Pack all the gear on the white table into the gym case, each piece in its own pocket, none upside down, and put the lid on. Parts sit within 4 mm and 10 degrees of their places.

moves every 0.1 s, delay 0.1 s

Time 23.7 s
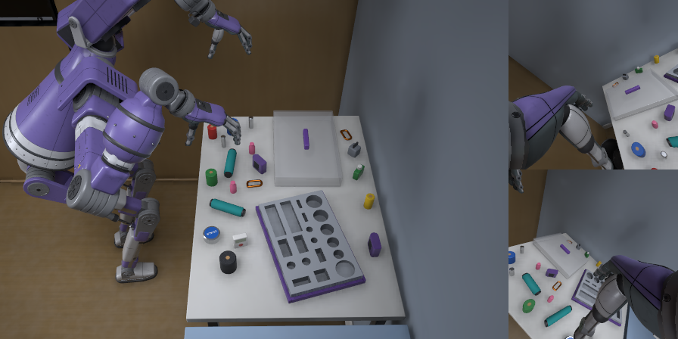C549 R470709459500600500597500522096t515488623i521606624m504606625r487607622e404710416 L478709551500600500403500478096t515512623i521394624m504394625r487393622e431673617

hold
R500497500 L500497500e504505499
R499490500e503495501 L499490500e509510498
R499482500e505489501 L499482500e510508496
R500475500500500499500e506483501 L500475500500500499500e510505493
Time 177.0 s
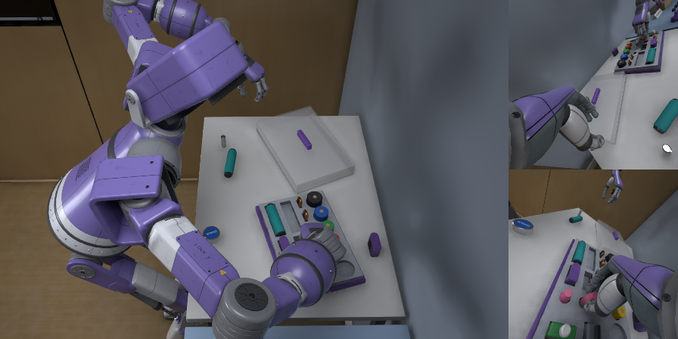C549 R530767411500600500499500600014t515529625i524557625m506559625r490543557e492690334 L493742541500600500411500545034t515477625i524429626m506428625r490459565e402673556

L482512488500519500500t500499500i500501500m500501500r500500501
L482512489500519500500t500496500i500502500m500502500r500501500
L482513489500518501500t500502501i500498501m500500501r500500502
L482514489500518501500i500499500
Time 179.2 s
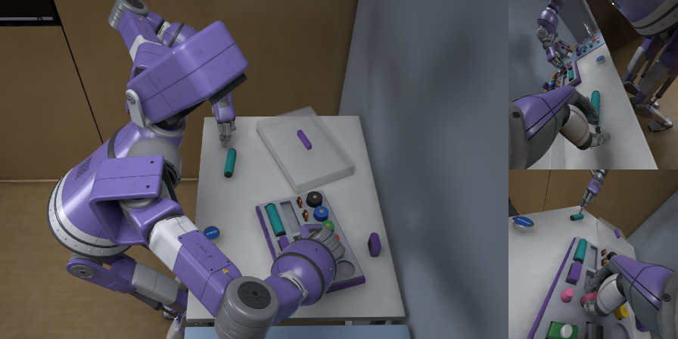C549 R530770411500600498499502600014t515530625i524557625m506559625r490543557e493690335 L470769526500600500470500595029t515475625i524431626m506431626r490459566e405682560

R500506500 L499505500
R500505500 L500506500
R500505500 L500506500
R500505500 L500505500
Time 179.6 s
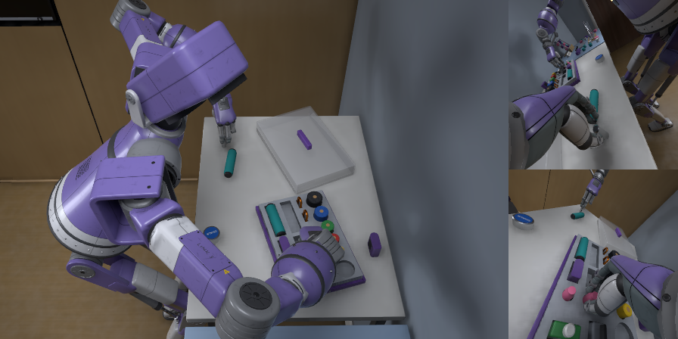C549 R530772411500600498499502600014t515530625i524557625m506559625r490543557e493692335 L470772526500600500470500595029t515475625i524431626m506431626r490459566e406683561

R500503500t500504499i499498500m500498500 L500505500t500494500i500506500m500506500
R500502500t500499500i500499500m500499500 L500505500
Ri500501500m500501500 L500504500t500494500i500506500m500506500
Rt500498500i500502500m500502500 Lt500494500i500506500m500506500
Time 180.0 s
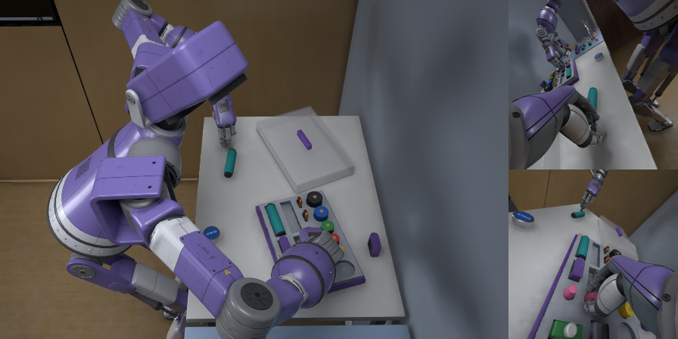C549 R530773411500600498498502600015t515528625i524557626m506560625r490543557e493693336 L470774526500600500470500595019t515470625i524436626m506436626r490459566e408683561

Rt500498500i500503500m500503500 Lt500495500i500506500m500506500
Rt500497500i500503500m500503500 Lt500494500i500506500m500506500
Rt500495500i500509500m500506500r500498503 Lt500499499i500506499m500501499
Rt500498500m500506500r500498506 Li500506499
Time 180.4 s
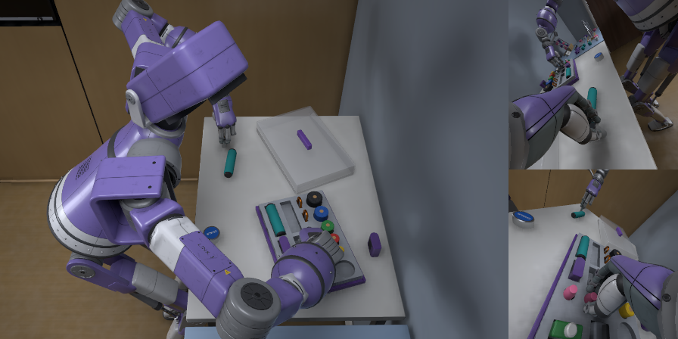C549 R530773411500600498498502600021t515526625i524560626m506563625r490543557e493693336 L470774526500600500470500595010t515466625i524442626m507441626r490459566e408684561

Rr500497507 Li500505500
Rr500499505 Lt500492499i499501500m500505499r500500499
Rr500499504 Lt501487497i499501499m500506498r500500497
R500495500t500501500 L500495499
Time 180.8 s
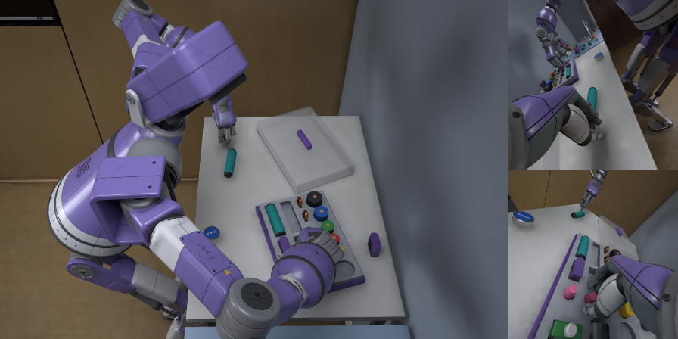C549 R530773411500600498498502600029t515524625i524568626m506568625r490540564e493693336 L470774526500600500470500595008t515467625i524445626m507441626r490459566e408684561

R500485500 L501485499500501500500i499503498m499506498r500500497
R506476502500500499500 L507476491500504500500t500490497r500500497
R515469505500500497500e503485503 L515471478500507500500i499504498m499507497r500500497e509501505
R529471509501500496500t500496500i500505500m500504500e510487510 L523473467500511500500t500489497i499505499m500508497r500500497e525508512
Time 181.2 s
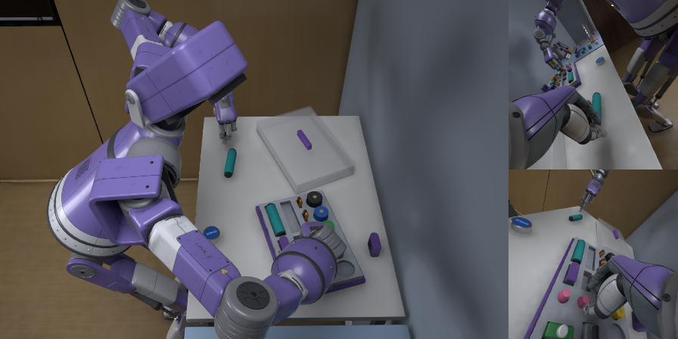C549 R532766412502600498499502600028t515525625i524568626m506568625r490540566e492690335 L472767523500600500474500596007t516465625i524444625m506441626r490459562e407682561

R541482513501499494500t500491500i500510500m500510500e517495517 L529479462500513500500r500500497e542511517
R547492514501499493500t500485500i500515500m500515500e522501522 L531486458500515500500t501487496e557515518
R549496515501500492500t500484500i500516500m500516500 L531490456500515500500i499505498r500499497e565518514
R551499515501500492500 L532492455500515500500
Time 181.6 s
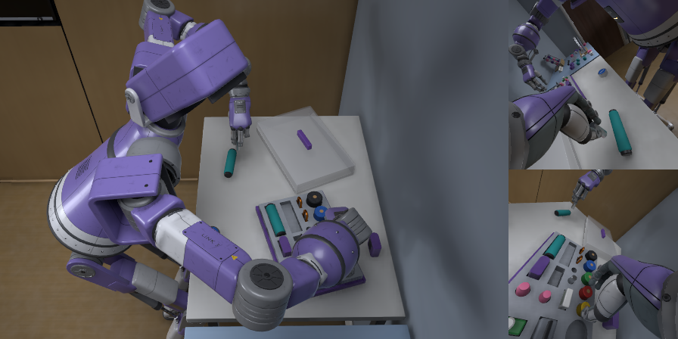C549 R551758417511599499498501600050t515514625i524580626m506580626r490540566e499687342 L485758506500600500494500600007t516465625i524445626m506441626r490459559e424687567

R550503515501499492500t500493499 L532494456500515500500t500487496m499508496
R548509515501499492500 L533494454499516500500i499504498r500499499
R542517512500499492500e518517531 L532495455499515499500
R531521509500500494500 L532495454499515499500e571510474
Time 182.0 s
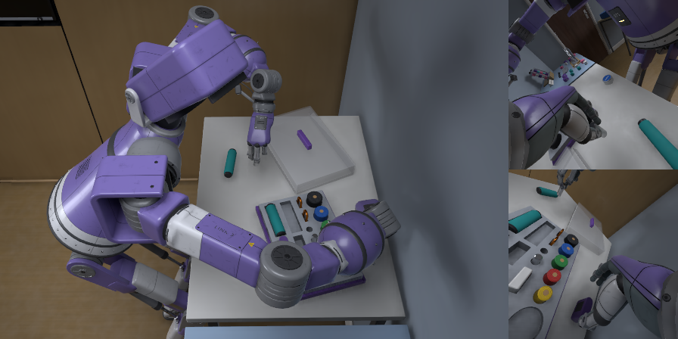C549 R572761424521598501496500600068t515505624i524588626m506588625r490540566e509693355 L499756486500600500518500598006t515465625i524445625m506441626r490458557e457696567

R515521504 L531495456500515500500e567505467
R505515501500500498500 L532495455500516500500e562505462
R501507499 L531496455499515499500e554506458
L532496454499515499500e550505453
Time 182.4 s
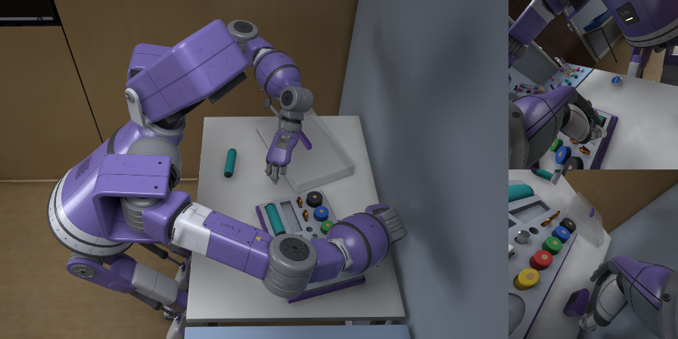C549 R579768426526597501496500600068t515505624i524588626m506588625r490540566e512699362 L513754466499600500540500592006t515465625i524445625m506441626r490458556e487699553

L531498455500515499500e545504448
R500500500 L532503455500516499500e539505445
L532508455500516499500e533506442
L526514463500513500500e523508448
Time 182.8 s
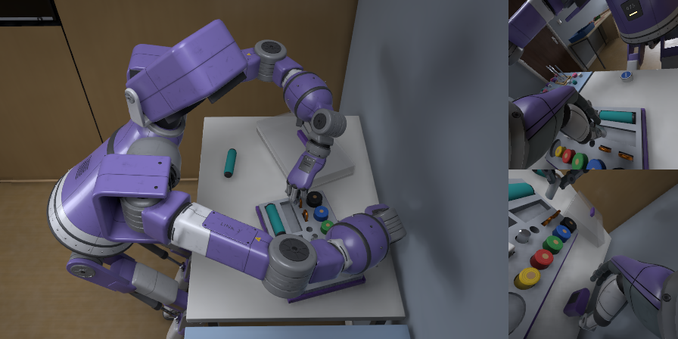C549 R579768426526597501496500600068t515505624i524588626m506588625r490540566e512699362 L527754447500600500561500580006t515465625i524445625m506441626r490458556e507702530

L519520473500509500500e514511459
L511522484500505499500e506511475
L505518494e502508489
L502510499
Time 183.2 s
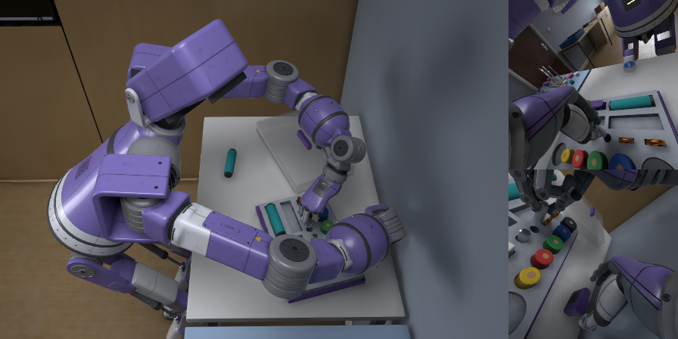C549 R579768426526597501496500600068t515505624i524588626m506588625r490540566e512699362 L534762436500600500570500572006t515465625i524445625m506441626r490458556e514706512

L500504500
hold
hold
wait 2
R500501500 L500500501498500500500
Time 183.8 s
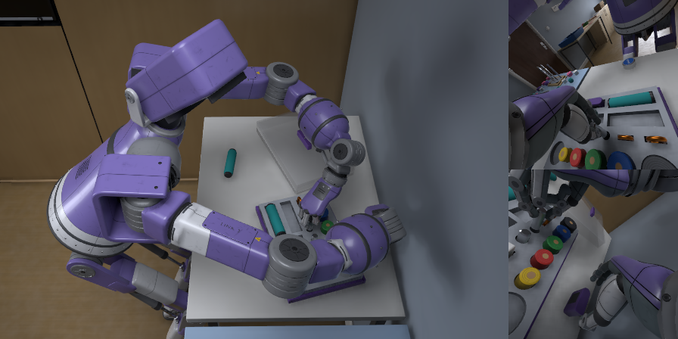C549 R579768426526597501496500600068t515505624i524588626m506588625r490540566e512699362 L534764436500600500570500572006t515465625i524445625m506441626r490458556e514707511

R500504500 L501501502495500501500t499488496r499499499
R500505500 L501502503495500501500
R500505500 L500503502
R500506500 L500504500
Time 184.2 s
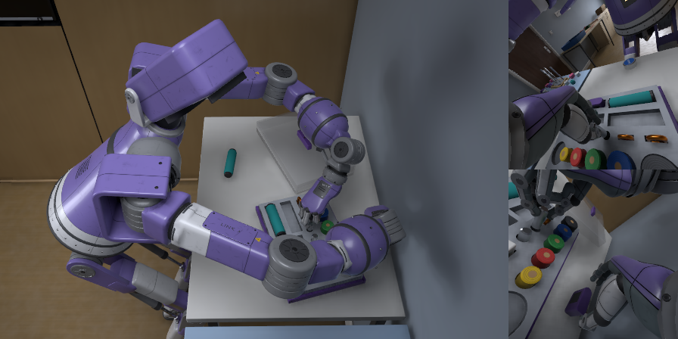C549 R579769426526597501496500600068t515505624i524588626m506588625r490540566e512700363 L535765437499600495570504572006t515465625i524445625m506441626r489457556e513709513

R500506500 L500504500
R500506500 L500505500
R500505500 L500505500
R500505500 L500505500
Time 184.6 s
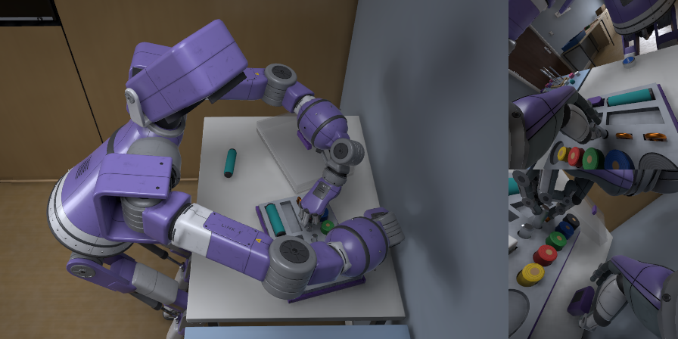C549 R579772425526597501496500600068t515505624i524588626m506588625r490540566e512702363 L535766437499600495570504572006t515464625i524445625m506441626r489457555e513710513

R500505500 L500505500
R500506500t500507500i500497499m500495500 L500505500
R500506500 L500505500
R499505500i500496500m500495500 L500505500
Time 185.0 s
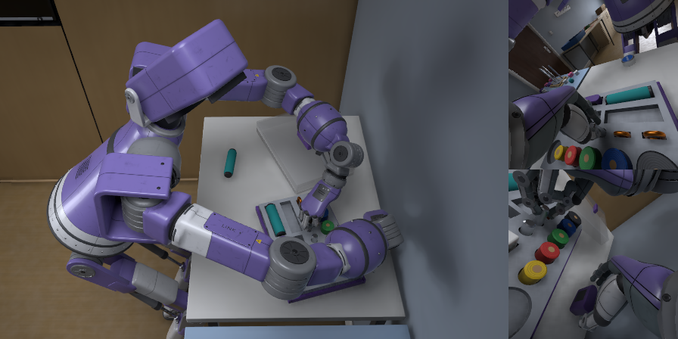C549 R579774425526597501496500600067t515506624i524587626m506587625r490540566e512703364 L535769437499600495570504572006t515464625i524445625m506441626r489457555e513711512

Rt500505500i500494500m500495500 L500505500
R500500500t500504500m500495500 L500505500
Rt500504500i500495500m500495500 L500505500
Rt500504500i500495500m500495500 L500505500t499494498i499502499m500504498
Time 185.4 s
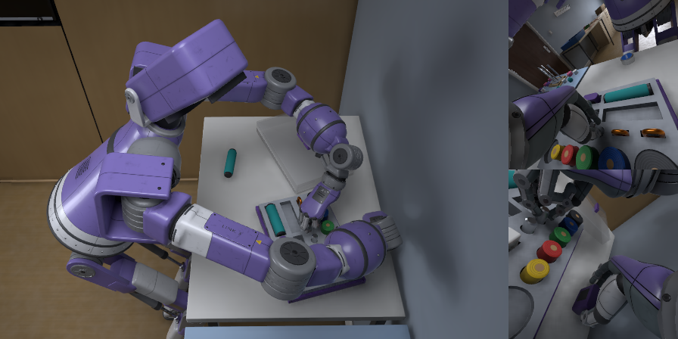C549 R579776425526597501496500600053t515513624i524581625m506580625r490540566e512704364 L535771437499600495570504572006t515465625i524445625m506441626r489457555e512712512

Rt500499500i500495500m501500500 L500505500t500499500i500500501m500501500
Ri500495500 L500504500t500501500i500499500m500499500
Rt500502500i499500500m500498499 Lt500501500i500498500m500498500
Rt501509500i500499500m500495499r500501499 Lt500502500i500497500m500498500
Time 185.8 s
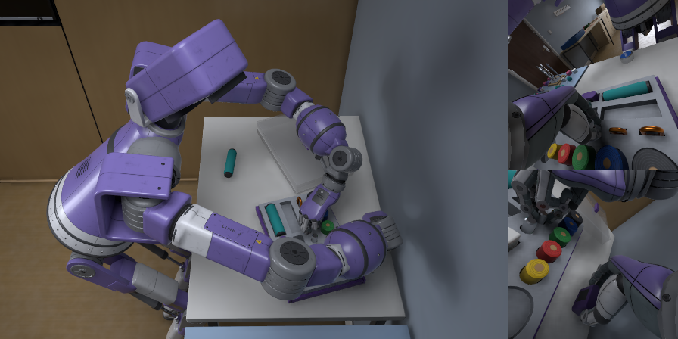C549 R579776426526597501496500600051t515512624i524576625m506579626r490540566e512704364 L535773437499600495570504572009t515466625i524444625m506440626r489457555e512713512

Rt501514499i499497500m500494499r500500497 Lt500502500i500497500m500497500
Rm500494499 Lt500507499i500492500m500494499r500502504
Rt500512498i499494499m500493498r500500497 Lt500505499m500496499r501503506
Rm500492498r500500497 Li500494500r501502507
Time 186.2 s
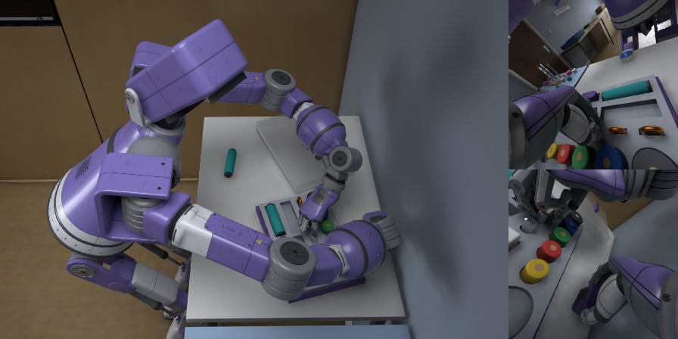C549 R579776425526597501496500600048t515515625i524577626m506578625r490540563e512704364 L535773437499600495570504572015t515469625i524441625m506436626r489457556e512714512

Ri500494499 Lt500501500r500501506
R500498500m500493499r500501497 L500498500m501500500r500500505
R500491500 L500489500i500499500
R497482500t501513499r500501497 L497480502500501500500e502488506
